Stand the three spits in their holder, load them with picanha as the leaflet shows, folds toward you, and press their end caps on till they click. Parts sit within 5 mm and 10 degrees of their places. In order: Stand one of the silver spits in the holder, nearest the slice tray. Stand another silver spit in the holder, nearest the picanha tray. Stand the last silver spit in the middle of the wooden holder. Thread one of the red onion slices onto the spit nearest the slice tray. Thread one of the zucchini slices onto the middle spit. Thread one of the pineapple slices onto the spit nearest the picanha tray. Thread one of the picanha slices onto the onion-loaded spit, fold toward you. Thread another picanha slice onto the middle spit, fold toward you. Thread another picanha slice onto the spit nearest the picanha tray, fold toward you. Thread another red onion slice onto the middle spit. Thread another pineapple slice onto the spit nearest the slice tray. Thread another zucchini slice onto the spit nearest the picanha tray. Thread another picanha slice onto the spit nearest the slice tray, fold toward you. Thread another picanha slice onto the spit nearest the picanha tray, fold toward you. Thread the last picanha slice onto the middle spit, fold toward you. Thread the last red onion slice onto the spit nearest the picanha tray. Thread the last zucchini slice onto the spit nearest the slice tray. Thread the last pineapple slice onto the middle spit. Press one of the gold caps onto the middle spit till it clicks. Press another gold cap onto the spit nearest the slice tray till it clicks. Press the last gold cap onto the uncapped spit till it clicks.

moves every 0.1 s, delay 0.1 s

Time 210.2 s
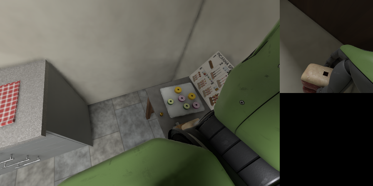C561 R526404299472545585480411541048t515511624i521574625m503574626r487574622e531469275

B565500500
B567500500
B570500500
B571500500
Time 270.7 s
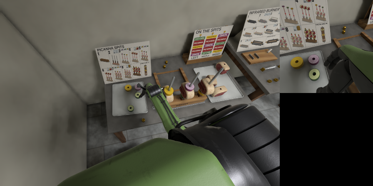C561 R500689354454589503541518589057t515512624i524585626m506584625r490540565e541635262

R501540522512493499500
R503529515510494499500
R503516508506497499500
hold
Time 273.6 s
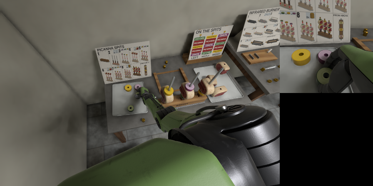C561 R492720366454588512525500597041t515520624i523576625m507577625r490540561e525628286

R499482503500500500500
R498475506
R495467516500501500500r500501498
R491461525
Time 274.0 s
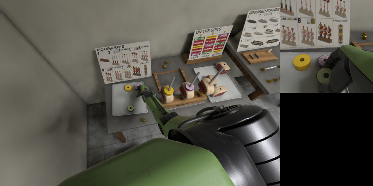C561 R491712368455589512525500597041t515520624i523576625m507576625r490541558e529631280

R489455531500502500500
R490450533
R491446531500502500500
R492444527500502500500
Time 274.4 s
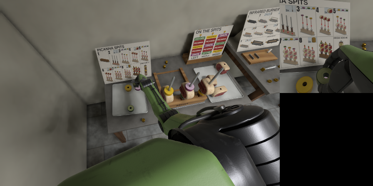C561 R487693380455589512527500596041t515520624i523576625m507576625r490542556e528629284

R493443523500502500500
R494441521500502500500
R495440517500502500500
R497439512500502500500
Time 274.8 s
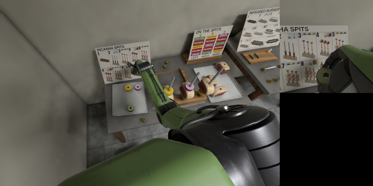C561 R484668391456589514530500595041t515520624i523576625m507576625r490542556e526626292

R498438507500502500500
R499438504500502500500
R501437500500502500500
R502440496499503501500
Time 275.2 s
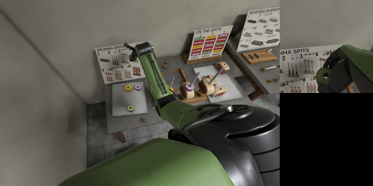C561 R484641395456588515533500594041t515520624i523576625m507576625r490542556e525621299

R502450494
R502463493500501500500
R501481495
R500494499
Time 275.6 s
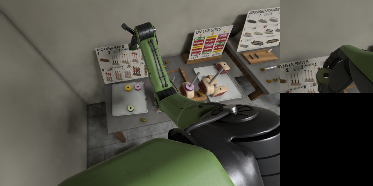C561 R485619392456588516536501593041t515520624i523576625m507576625r490542556e524617304

hold
hold
hold
hold
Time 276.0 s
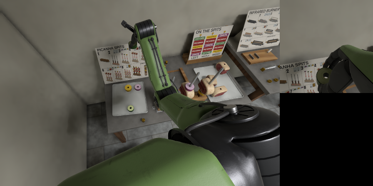C561 R485618392456588516536501593041t515520624i523576625m507576625r490542556e524616305

R499500499
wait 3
B500500498
B500500490
B500500479
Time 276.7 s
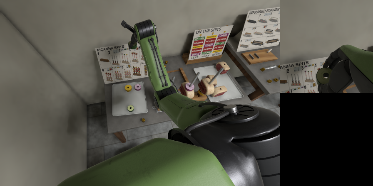C561 R485618392456588516536501593041t515520624i523576625m507576625r490542556e524616305

B500500467
R502500500 B500500457
B500500448
R501500499 B500500440
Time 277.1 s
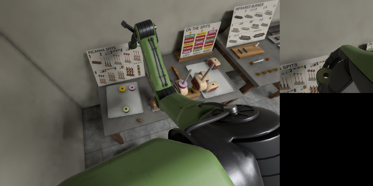C561 R485618392456588516536501593041t515520624i523576625m507576625r490542556e524616305

B500500433
B500500428
R501499500 B500500425
R501499500500501500500 B500500422
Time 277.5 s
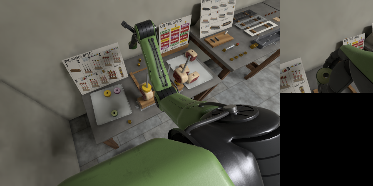C561 R485618392456588516536501593041t515520624i523576625m507576625r490542556e524617304

B500500421
B500500422
R500500499500500500500 B500500425
B500500429
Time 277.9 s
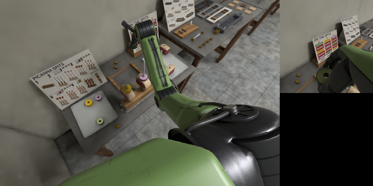C561 R485618392456588516537501593041t515520624i523576625m507576625r490542556e524616305

B500500435
R499499500 B500500442
B500500451
R499500500 B500500460
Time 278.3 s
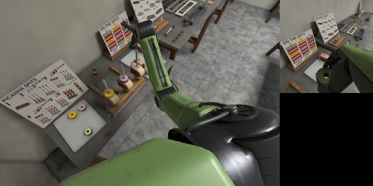C561 R485618392456588516537501593041t515520624i523576625m507576625r490542556e524616305

R499500500 B500500470
R499500500 B500500481
B500500492
R498500500
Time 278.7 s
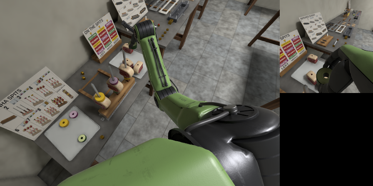C561 R485618392456588516537501593041t515520624i523576625m507576625r490542556e523616305

hold
Rt499507499i501497500m499496500r500501499
hold
hold
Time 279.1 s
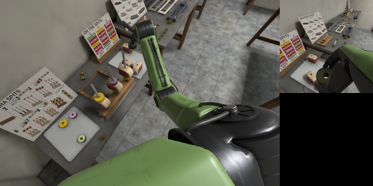C561 R485618392455588516536501593041t515520624i524576625m506577625r490542556e524616305

Rt501508498i500496499m500495499
hold
hold
R493503503501498500500
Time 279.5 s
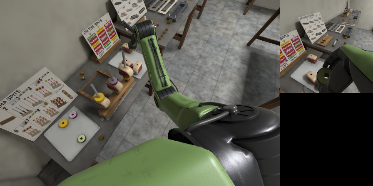C561 R485618392455588516536501593040t515521624i525575625m506577625r490543555e524616305

R488507506501496499500
R490505504501496499500
hold
R500500500500500500500
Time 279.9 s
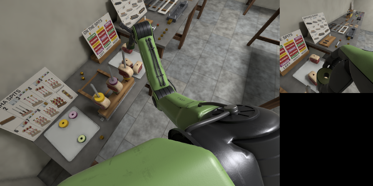C561 R481620394456588515532500595040t515521624i525575625m506576625r490543555e522616305

hold
R498500500500499500500
R487500499500495499500
R476501497500491498500
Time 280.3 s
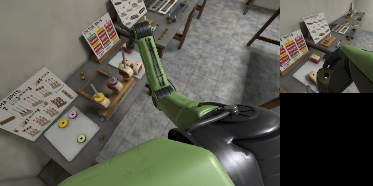C561 R481620394456588515532500595040t515521624i525575625m506576625r490543555e521616305

R473502497501490498500
R477504497501492498500
R486508497500495499500
R494511498
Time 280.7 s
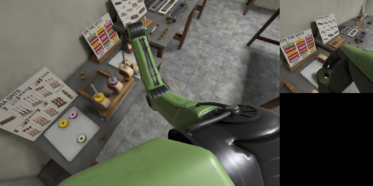C561 R471621392457590510519498598040t515521624i525575625m506576625r490543555e515615304

R499512499500499500500t502508499i498496500m500494499
R500512500
R500513500
R500515500
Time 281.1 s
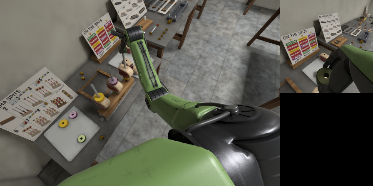C561 R469626392457590509517499599040t516520624i524575625m506576625r490543555e514616303

R500524500
R500534500
R500541500t499509499m500496499
R500544500
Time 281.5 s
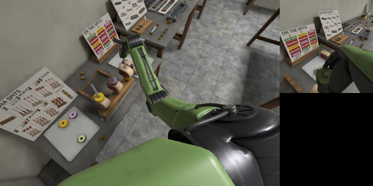C561 R469636392457590509517499599040t516520624i523575625m506576625r490543555e516619300

R500545500
R501544499
R501537499
R501528500500499500500
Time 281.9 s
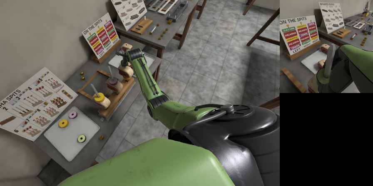C561 R469656392457590508517499599040t515520624i523575625m506576625r490543555e517621296

R500516500
hold
R501501499500500500500
hold
